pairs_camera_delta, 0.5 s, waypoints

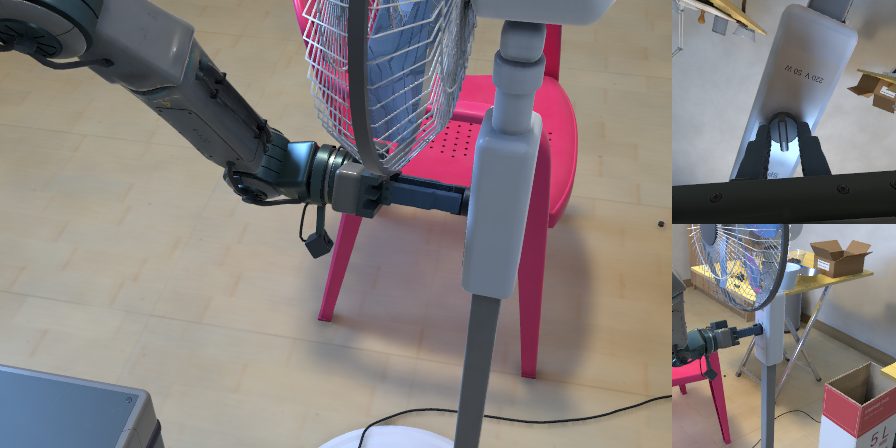R 126 -28 977, 96 18 -20, 25 -27 93, 25. Camera 1479, -2 -74 -67

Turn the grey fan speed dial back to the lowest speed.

position x=-65 y=-13 z=+13 rotation rx=+0.0 ry=+0.1 rz=+0.0 grip=+25
